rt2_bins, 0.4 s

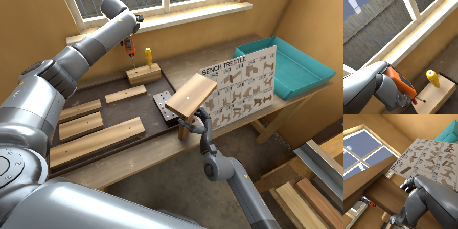R 489 66 1005, 38 93 2, 93 -38 1, 63, tips 17 8 124, 27 87 125, 6 88 125, -16 88 121. L 766 436 1083, 3 0 -100, -85 -52 -3, 35, tips 21 -19 123, 26 -71 125, 6 -70 125, -14 -63 121. Base. Camera 121 22 1499, 57 17 -80, 29 -96 0

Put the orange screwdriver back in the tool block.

0 128 128 128 128 128 128 126 128 128 128 128 128 127 128 128 128 128 128 128 130 131 126 129 128 131 201 129 128 128 128 129 128 128 128 128 128 128 128 128 128 128
